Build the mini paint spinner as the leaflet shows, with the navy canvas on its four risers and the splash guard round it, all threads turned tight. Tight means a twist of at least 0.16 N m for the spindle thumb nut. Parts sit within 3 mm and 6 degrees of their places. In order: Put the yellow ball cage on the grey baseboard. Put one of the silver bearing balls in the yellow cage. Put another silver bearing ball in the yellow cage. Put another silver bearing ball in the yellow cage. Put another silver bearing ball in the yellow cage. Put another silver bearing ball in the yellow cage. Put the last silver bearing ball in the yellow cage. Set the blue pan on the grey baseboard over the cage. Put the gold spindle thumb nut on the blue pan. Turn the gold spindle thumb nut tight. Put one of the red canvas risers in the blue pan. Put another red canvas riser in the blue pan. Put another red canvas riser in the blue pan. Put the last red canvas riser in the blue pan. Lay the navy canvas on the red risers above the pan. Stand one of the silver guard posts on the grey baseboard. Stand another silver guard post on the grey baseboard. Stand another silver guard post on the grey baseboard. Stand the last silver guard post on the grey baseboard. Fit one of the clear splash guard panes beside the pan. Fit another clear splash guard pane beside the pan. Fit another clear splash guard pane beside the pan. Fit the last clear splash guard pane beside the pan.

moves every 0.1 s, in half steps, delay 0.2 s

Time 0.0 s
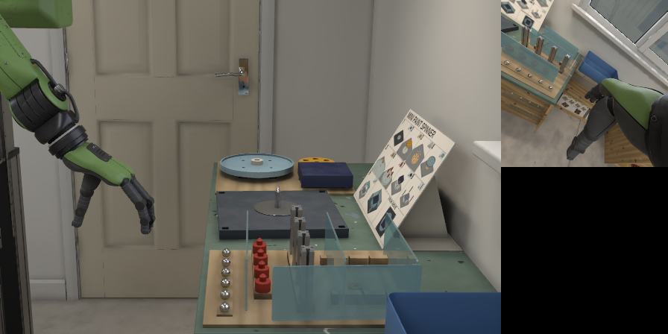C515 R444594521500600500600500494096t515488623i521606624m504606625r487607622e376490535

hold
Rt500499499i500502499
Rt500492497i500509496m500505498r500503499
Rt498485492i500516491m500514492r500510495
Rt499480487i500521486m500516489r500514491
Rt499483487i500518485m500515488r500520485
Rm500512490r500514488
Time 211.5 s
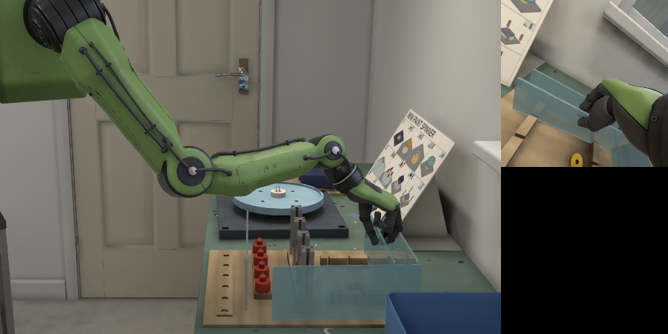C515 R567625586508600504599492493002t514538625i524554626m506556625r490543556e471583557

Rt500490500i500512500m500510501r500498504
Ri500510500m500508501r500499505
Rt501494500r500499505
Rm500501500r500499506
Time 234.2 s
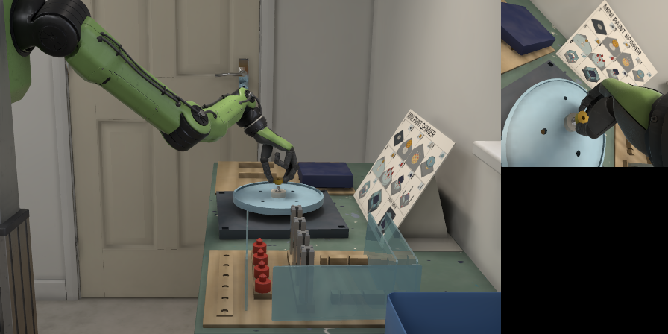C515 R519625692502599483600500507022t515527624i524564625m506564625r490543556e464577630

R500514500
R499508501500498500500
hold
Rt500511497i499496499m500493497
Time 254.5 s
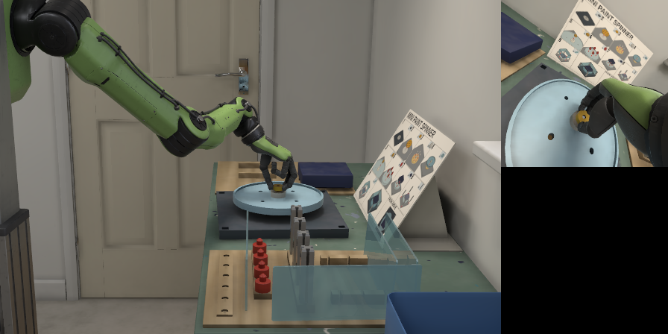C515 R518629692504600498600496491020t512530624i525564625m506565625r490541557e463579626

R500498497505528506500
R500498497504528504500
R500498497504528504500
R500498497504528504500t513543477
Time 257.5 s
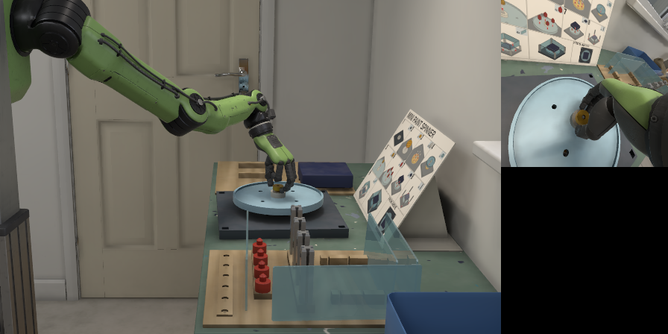C515 R519629692495599510572511431032t514523624i524570625m507570625r490540566e461572643

R506502500499476496500
R507502499498472494500
R506500500498472494500
R503500500496472496500
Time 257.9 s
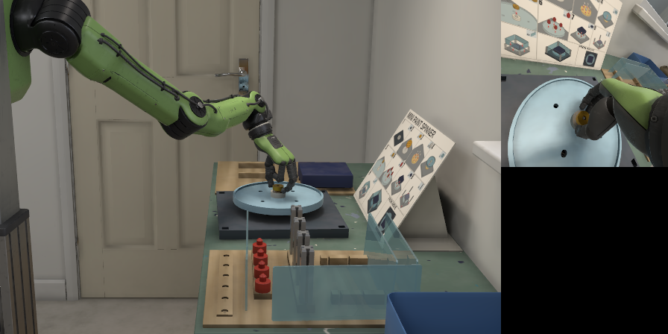C515 R519630692496600509580509440032t514523624i524570625m507570625r490540566e462573640

R501500501496472496500
R501502501496474496500t500501500
R500502500496474496500i500500501
R500500500495472494500
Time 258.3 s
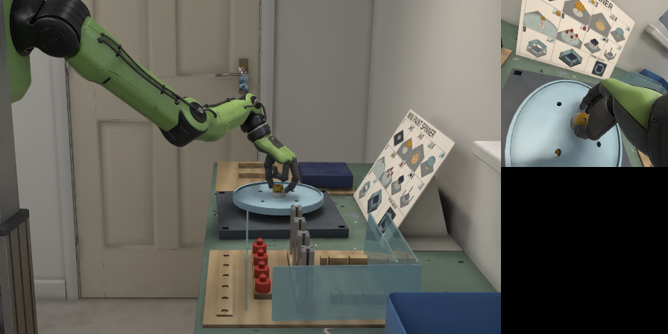C515 R520630692498600506589505456033t515522624i524570625m507570625r490540566e462576635

R497500500495472494500t499502500
R497500500495474494500t498503500
R496498501495474494500
R496498501493474495500t499503500
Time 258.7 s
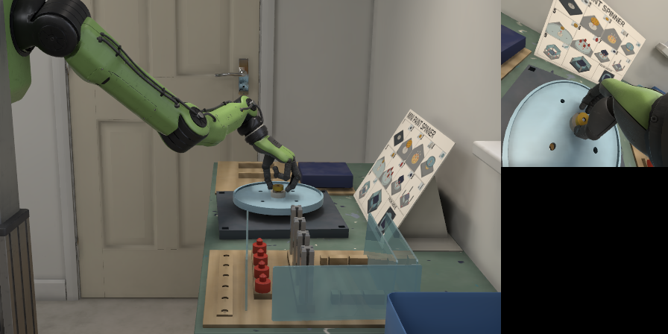C515 R520630692501600502597500475034t516521625i524571626m507570625r490540566e463578630

R494498502493474495500
R493500501495476494500
R493500501496478496500
R494500502497486497500t500500499
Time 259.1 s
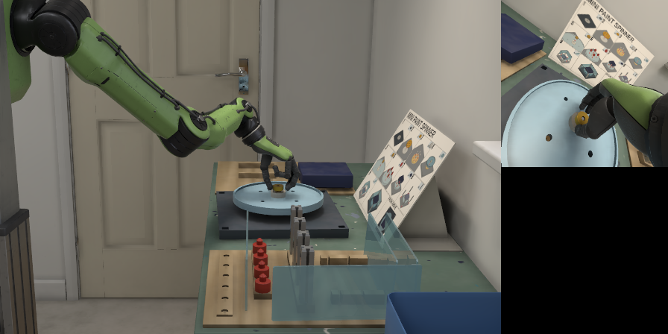C515 R519629692505600497600494497031t515524625i524571626m507570625r490540566e463579625

Rt500499500
hold
hold
Rt500504500i500495500m500497501
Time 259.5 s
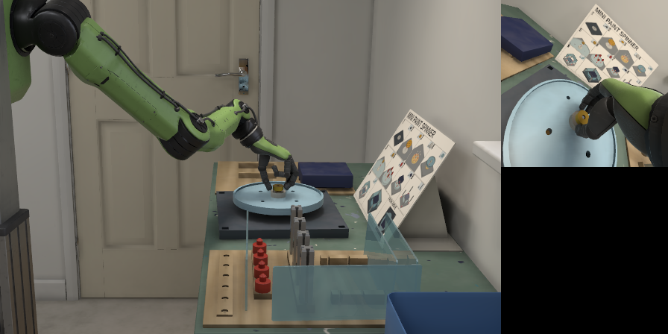C515 R518629692508600496600492505031t515524624i524571626m507570625r490540566e464580622

Rt501506500i500494500m500496501
Ri500494500m500495500
Rt500505500i500494500m500494500
Rt500502499i500498499m499498499
Rt502518494i498491497m499491496r500500499
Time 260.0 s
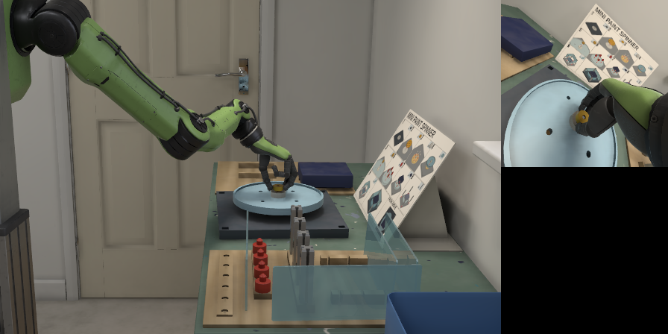C515 R518629692508600496600493505024t515527625i524566626m507567626r490540566e464580623

Rt504534485i497484493m499483492r500500497
Rt506544477i496478491m499478489
Rr500500497
Rt505541478i497478491m499478489r500500497
R500498497
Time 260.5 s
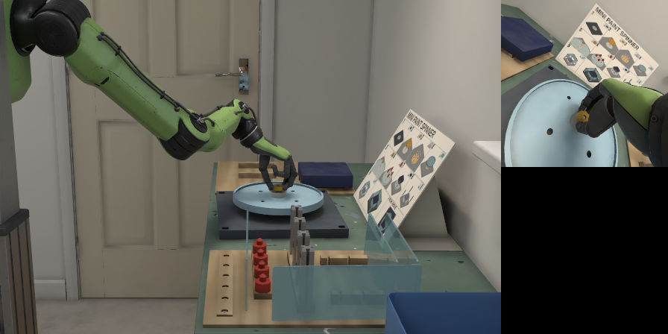C515 R518630692508600496600493505020t515530624i524563625m506566625r490540564e464580623

Rr500500497
hold
R500498500500502500500r500501497
R501498499503512503500
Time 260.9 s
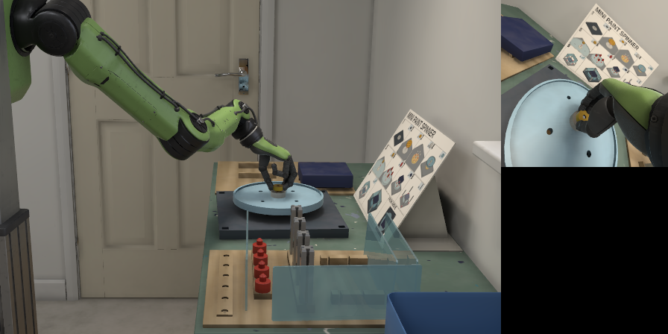C515 R518630692508600496600493505019t516531624i524563625m508566625r490540560e464580622

R501498499502522506500
R501498499504526507500r500501499
R501498499505528506500
R502498496505528506500t508542478i496480492m497477489
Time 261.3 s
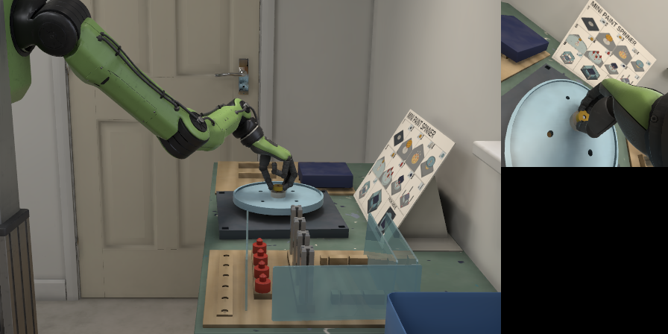C515 R518630692506600497600494499019t515530624i524563625m508566625r490541557e463580625

R502498496505528506500i496481492r499501499
R499498496505528506500
R499498496502528506500t512543478
R499498496502528506500t514542477m493476488
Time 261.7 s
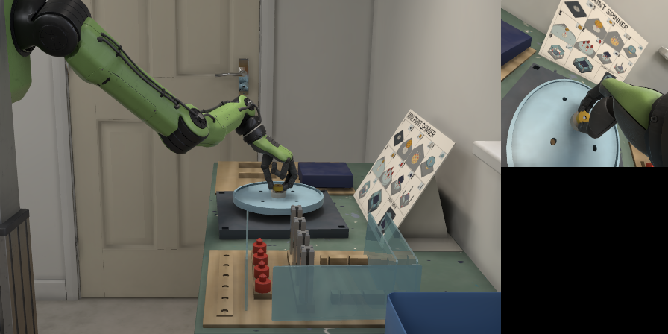C515 R519630693500600501597500477019t510530624i524561625m512566625r490542556e463578630

R498498494504530504500
R498498494504530504500t517543477i496483493m493475488
R496498493502530506500t519543477
R496498490502532506500
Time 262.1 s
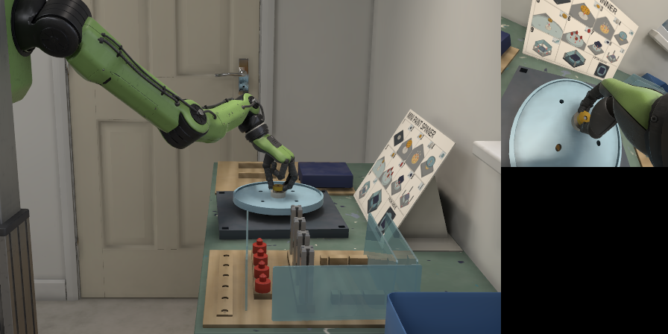C515 R519630693497600505591504458018t507531623i524560624m512566625r489543556e462576634

R498498491502532506500t522542477m505479491
R496498490501530504500
R495498491501526504500
R496498493500518503500t524542476i495483492m501476488
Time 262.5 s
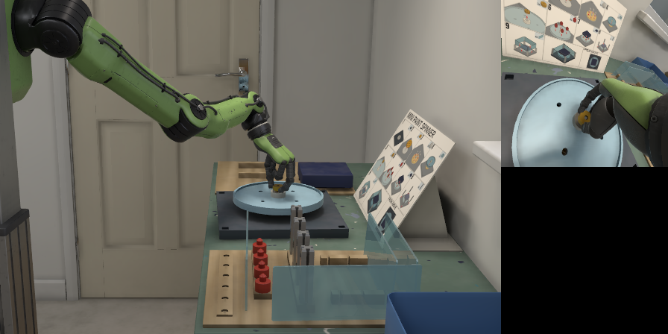C515 R519630693496600509582508443015t504532623i524559624m499565624r489543556e462574640

hold
Rt525542477m499474487
hold
hold
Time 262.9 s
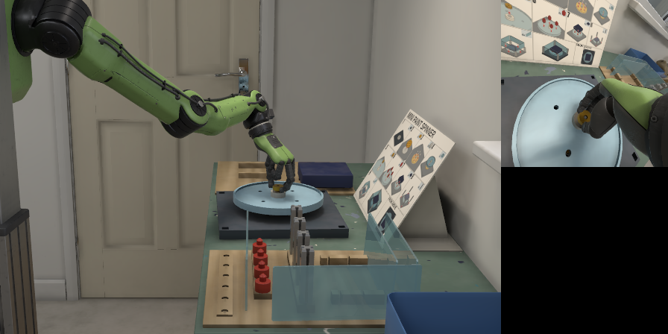C515 R519629693496599511574510433016t504532622i526559624m506568625r489543556e462572642

Rt516525491i496490496m494482493
Rt502503500i500499500m497497500
Rt500499500i500502500m499501500
Rt501498500i500504500m500503500
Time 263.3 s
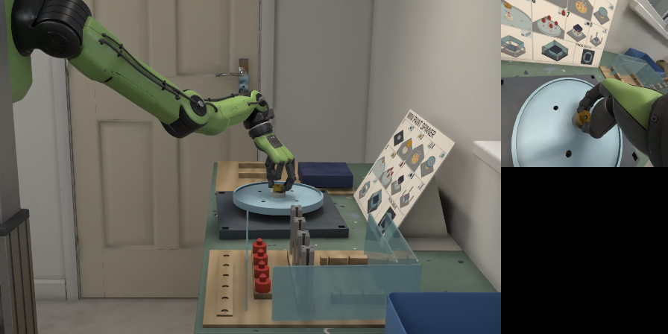C515 R519629693496599511574510433016t504532622i526558624m511568625r489543556e462572642

R496500493t501497500i500505500m500504500
R497500500t503492500i500507500m500506500r500499502
Rt507493501i498508500m499503500r500499505
R498500504t508496501i497506501m498498500
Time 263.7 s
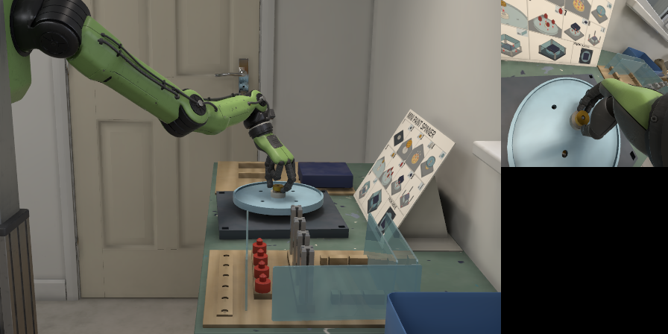C515 R519629692495599510573510432024t504528623i527563625m509571625r489543556e462572642

R499500501500500500500t507500501m498496500r501499506
Rr501499505
Rt503501501m499499500r500499504
hold
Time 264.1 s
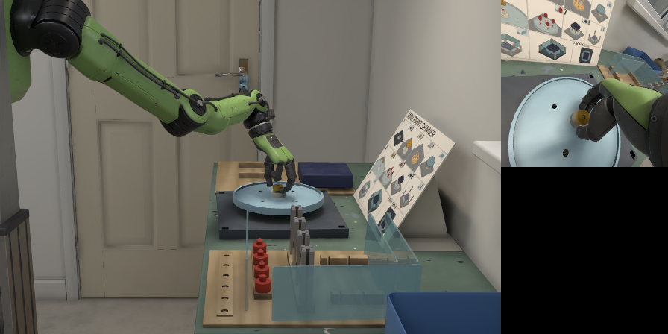C515 R519629692495599510572511432034t512522624i525571625m507572625r490542561e461572642

Rt501500500r500499501
R500498500
Rr500500501
R501498499
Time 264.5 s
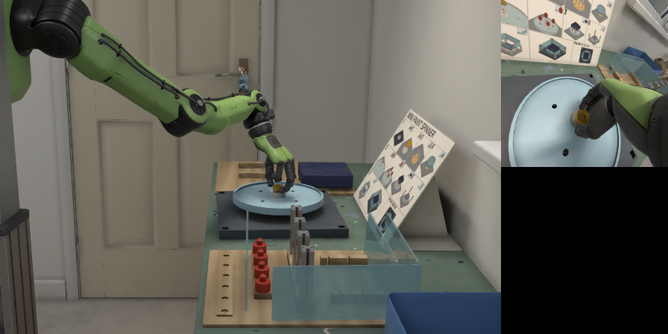C515 R518629692495599510572511432032t515523625i524571626m506570625r490541565e461572642

R504498499
hold
R500500500
hold
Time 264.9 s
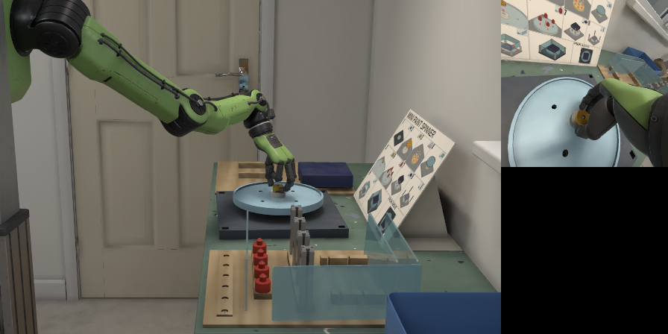C515 R519629692495599510572510432033t515523624i524571626m506571625r490540566e462572642

R499498499t500498500i499502500m500502500
R500484500
R500468500499500499500i500502500m500502500
R500462500496494498500
R499468499496488498500
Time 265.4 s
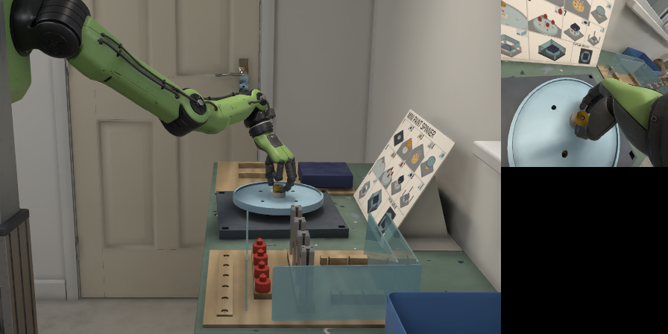C515 R519628692495599510572510432035t515522624i523572626m506572625r490540566e462572642

R499478501496482498500
R499488501496478498500
R500492500496476496500
R501494501496476496500
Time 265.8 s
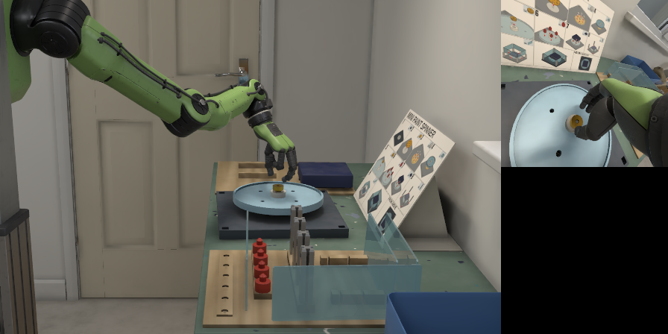C515 R519621692496600507578507438037t515521624i524573626m506573625r490540566e463572640

R501494501495476497500
R500496503496476496500
R499496501496478496500
R496496501495480497500
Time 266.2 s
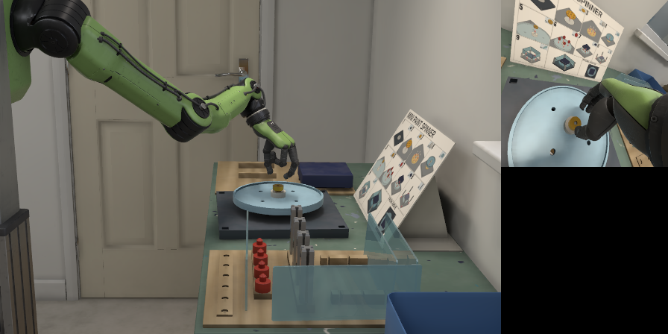C515 R519620692498600503588504453037t515521624i524573626m506573625r490540566e464574636

R499498501496486498500
hold
hold
R499500501
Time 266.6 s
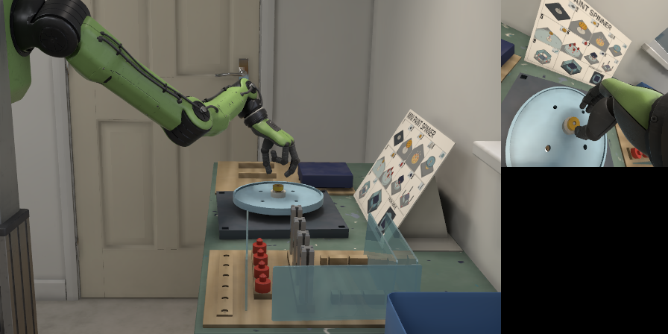C515 R519619692500600500594500466037t515521624i524573626m506573625r490540566e465575632

hold
hold
hold
R497500500
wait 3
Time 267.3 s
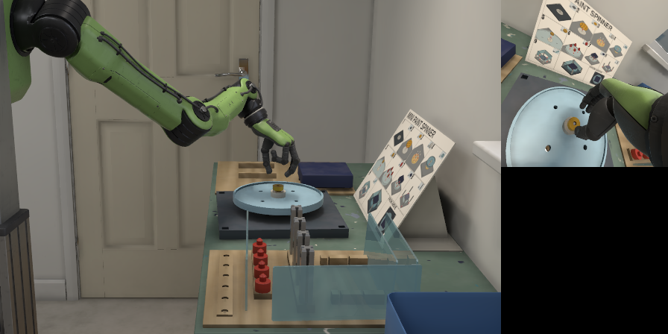C515 R519619692500600500594500466037t515521624i524573626m506573625r490540566e465575632

R479498503500498500500t500505500i500494500m500495500
R456496504500494500500
R429492504500486500500t500505500m500495500
R413488505500478500500t501505499i499497499m500497499r500500499
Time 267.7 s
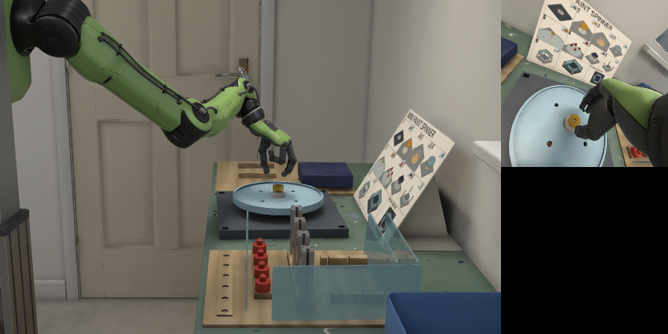C515 R516619692500600500594500467032t515523624i524570626m506570625r490540566e464576632

R410488505500470500500t502516496i499491498m500492497r500500497
R413490505500466500500t500504499i500497499m500498499r500500499
R422490505500464500500t501510498i499494499m500495499r500500498
R427492506499464501500t499491502i500505501m500504502r500500502
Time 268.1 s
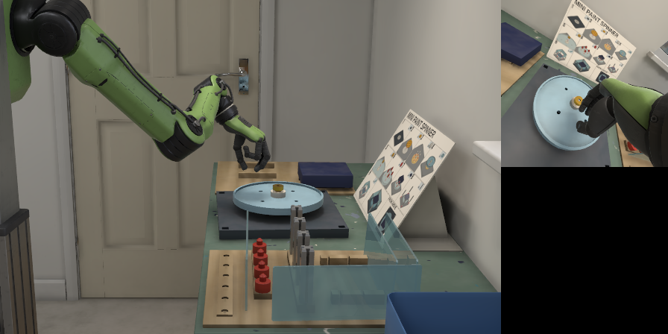C515 R498617693500600500599500485013t516535622i523562624m506563624r490540564e461582625

R430492506499464501500
R433492506500464500500i501505501
R434492507501464501500
R434494507499464501500
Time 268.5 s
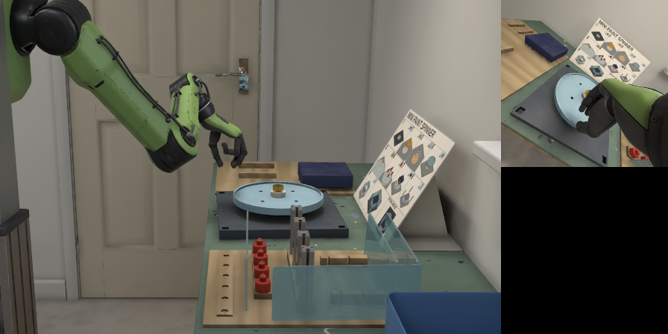C515 R483614694500600500599500512022t515529624i523565625m506566625r490540566e457587619

R436494506499464501500
R435494505500464500500
R435494505500464500500
R433494503500464500500
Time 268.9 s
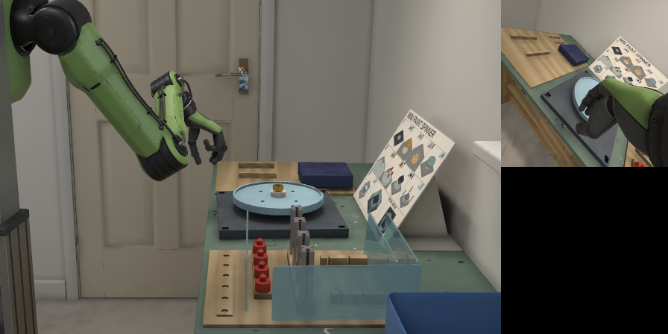C515 R469613695500600500592500538024t515527624i524566625m506567625r490540566e453591616

R435492505500466500500
R440494505500468500500
R453496504500476500500
R467496502500484500500
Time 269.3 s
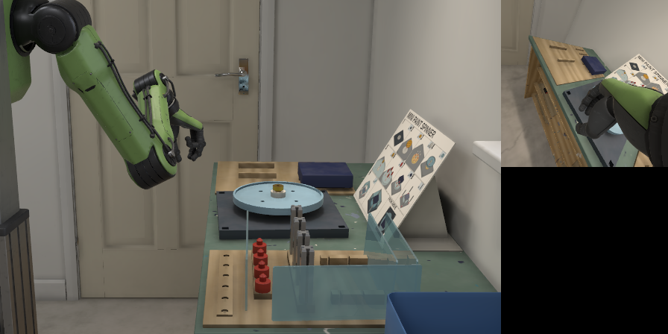C515 R456611695500600500579500561024t515527624i524566625m506567625r490540566e447595614

R483498502
R493500501500498500500
hold
hold
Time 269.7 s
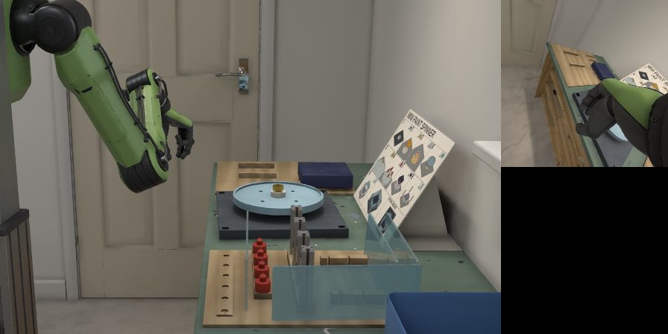C515 R450610696500600500572500569024t515527624i524566625m506567625r490540566e443597614

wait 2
B500500498
R500500500500500500500 B500500491
B500500480
B500500469
R501500499 B500500459
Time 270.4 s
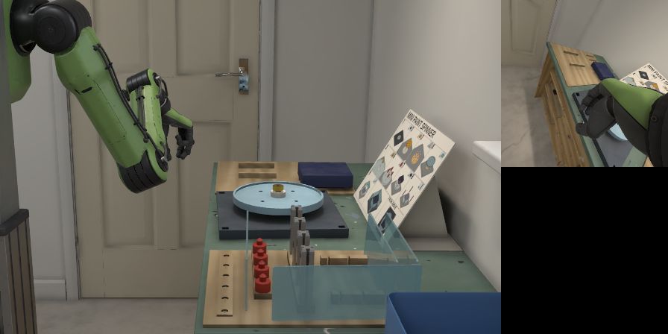C515 R451610695500600500573500569024t515527624i524566625m506567625r490540566e442597613

B500500450
B500500443
B500500436
R500500497 B500500429
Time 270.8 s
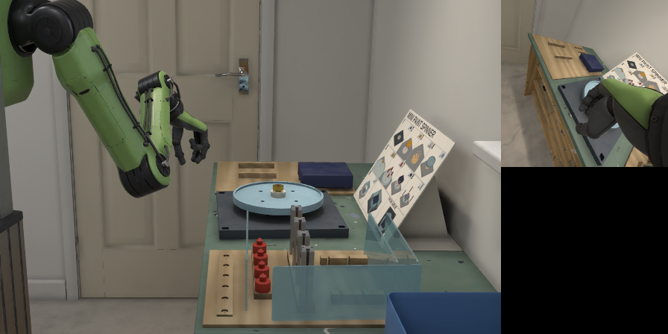C515 R461610686500600500579500561024t515527624i524566625m506567625r490540566e445597603

B500500425
B500500422
B500500421
B500500420
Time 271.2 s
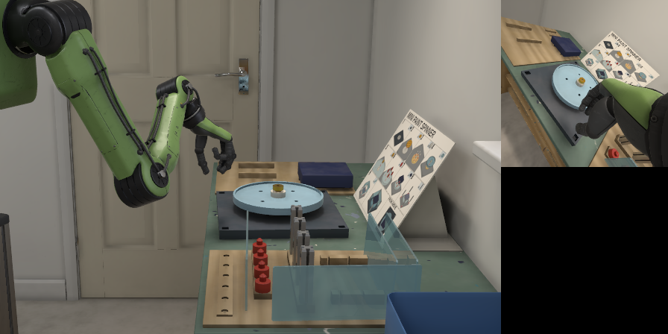C515 R480611660500600500591500542024t515527624i524566625m506567625r490540566e446597585

B500500420
B500500423
B500500427
B500500432
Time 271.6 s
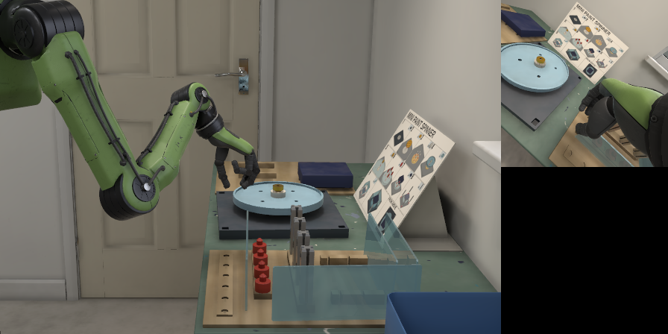C515 R493611630500600500598500519024t515527624i524566625m506567625r490540566e442597565

B500500439
B500500447
B500500455
R501498501 B500500464
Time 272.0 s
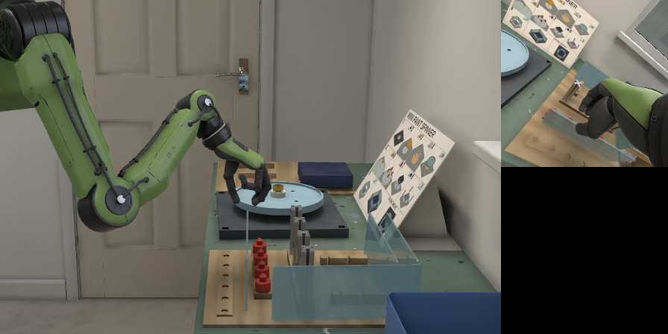C515 R498611602500600500600500498024t515527624i524566625m506567625r490540566e435597549

B500500474
B500500485
R500500503
hold
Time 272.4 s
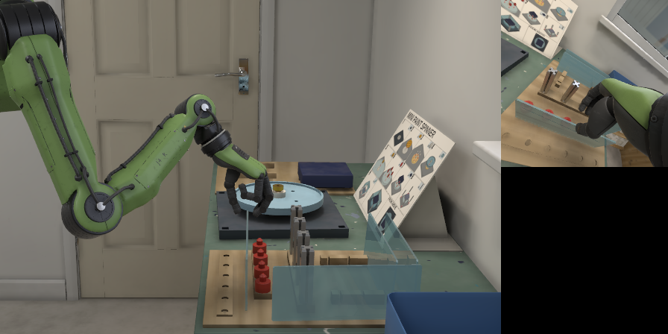C515 R499610587500600500599500487024t515527624i524566625m506567625r490540566e430597542

hold
hold
hold
R501512504500496500500
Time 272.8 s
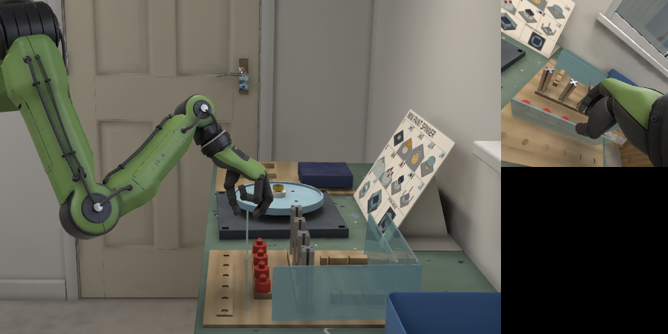C515 R499610586500600500599500486024t515527624i524566625m506567625r490540566e430597541

R501524507500494500500
R500530506500494500500
R500526503500494500500
R499516501
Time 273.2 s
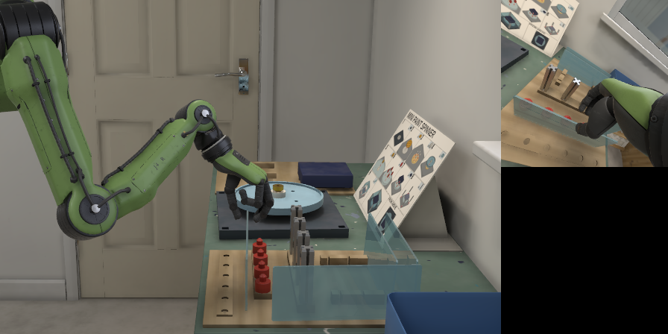C515 R499614587499600500599501489024t515527624i524566625m506567625r490540566e429598541

hold
R500500500
hold
hold
hold
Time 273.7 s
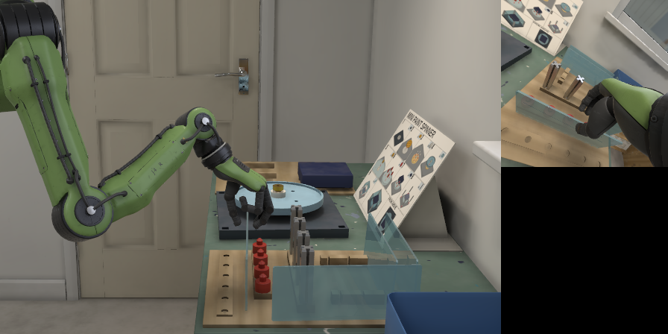C515 R499617587499600500600501491024t515527624i524566625m506567625r490540566e427598541

hold
R500500497
hold
R500498500
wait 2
R500508503500496497500
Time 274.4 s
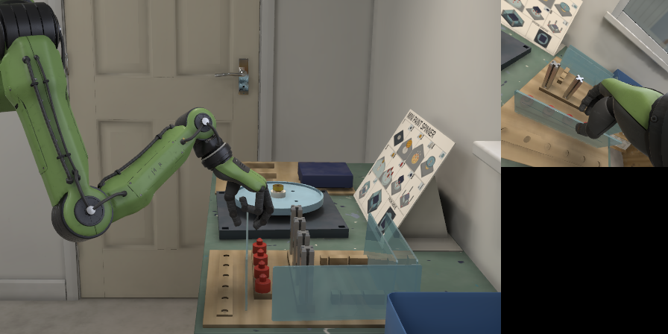C515 R499617587500600500600500491024t515527624i524566625m506567625r490540566e427598541

R498516504500490497500
R497530503
R499538501501494501500
R501538501
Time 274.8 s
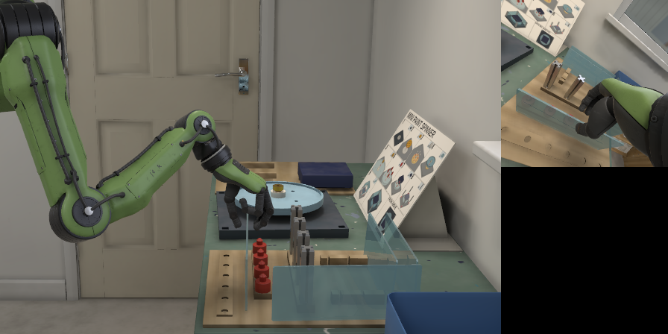C515 R499618587501600500600499493024t515527624i524566625m506567625r490540566e425598540

R501532501501498501500
R500518500
hold
hold
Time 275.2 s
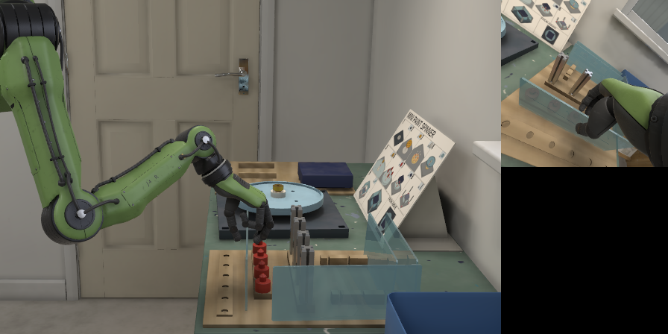C515 R499626587500600501600500497024t515527624i524566625m506567625r490540566e422599540

R500500500
Rt500504500i500496500m500496500
Rm500495500
Rt500504500i500495500m500495500
Rt500504500i500495500m500495500
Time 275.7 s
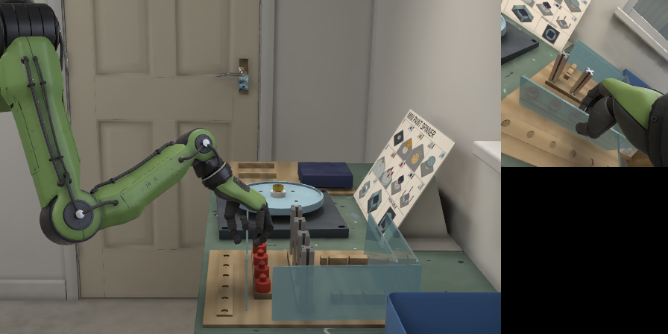C515 R499627587500600501600500497021t515529624i524564625m506565625r490540566e422599539

Ri500495500m500495500
Rt500503500i500495500m500495500
Rt500503500i500495500m500495500
Rt500503500i500495500m500495500
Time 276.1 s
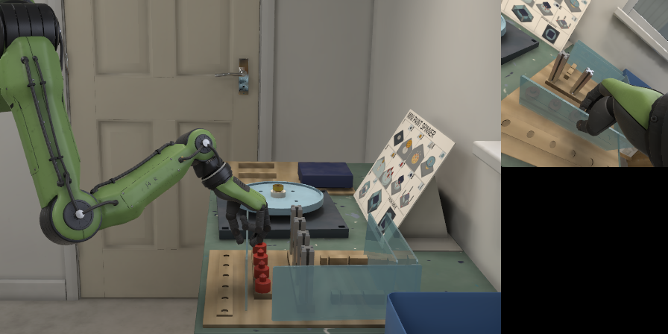C515 R499627587500600501600500497011t515533624i524559625m506559625r490540566e422599539

Rt500504500i500495500m500494500
Ri500496500
Rt500501499i499499499m500499499
Rt501506498i499498499m499498498r500500499
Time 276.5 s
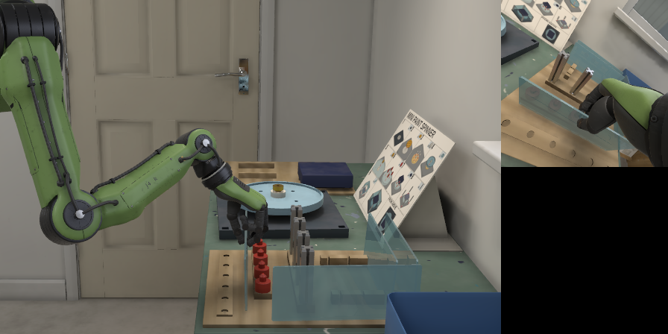C515 R499627587500600501600500497002t515536624i524553626m507553626r490540566e422599539

Rt501511496i499497498m499496497r500500497
Rt501511496i499496498m499495497
Ri499495498m500494497r500500497
Rt501510497r500500497
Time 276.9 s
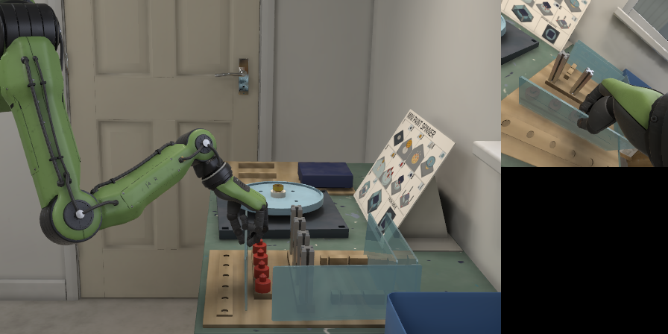C515 R499627587500600501600500497001t515537624i524552625m506553625r490540565e422599539

hold
Rr500500497
hold
Rr500501497
